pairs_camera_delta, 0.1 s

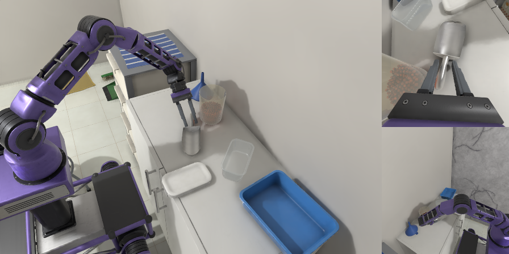R 0 -20 1112, 32 94 9, -94 31 13, 33. Camera 799, 1 -71 -70

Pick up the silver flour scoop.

position x=+2 y=+9 z=+3 rotation rx=+0.0 ry=-0.1 rz=-0.1
